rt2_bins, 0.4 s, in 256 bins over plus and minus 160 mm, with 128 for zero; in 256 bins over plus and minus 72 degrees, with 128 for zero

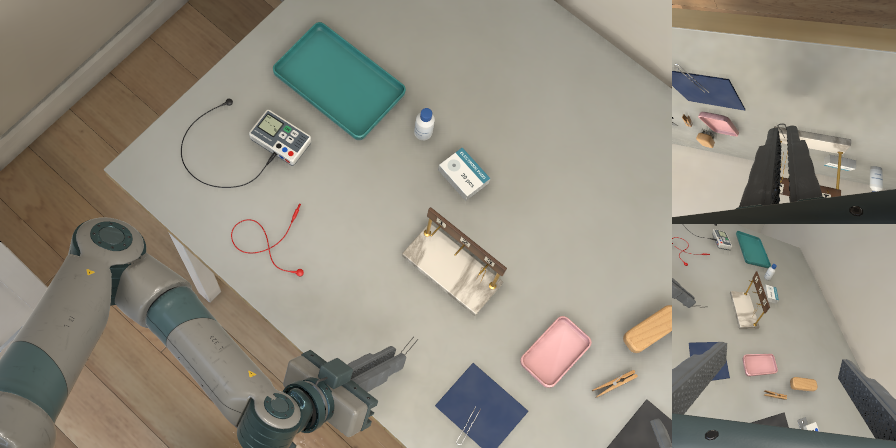R 494 -340 319, 68 47 -56, 72 -56 41, 128. L 516 -51 69, 72 -33 -61, 16 94 -32, 9. Camera 219 -140 1546, 28 17 -94, 51 -86 -1

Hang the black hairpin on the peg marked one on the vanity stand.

0 128 128 128 128 128 128 0 148 141 146 97 155 164 237
